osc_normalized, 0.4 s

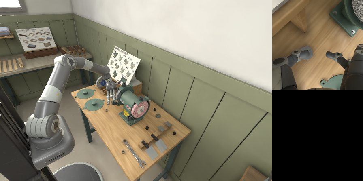R 646 259 40, 17 -43 -89, -77 -62 16, 49, tips 0 -37 159, 30 123 159, 0 35 161, -30 124 157. Base. Camera 125 -645 882, 52 62 -58, 79 -61 5

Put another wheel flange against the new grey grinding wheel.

[-0.009, 0.001, -0.128, 0.000, 0.000, 0.000, 0.35, 0.000, 0.000, 0.000, 0.000, 0.000, 0.000, 0.000, 0.000, 0.000, 0.000, 0.000, 0.000, 0.000, 0.000, 0.000]
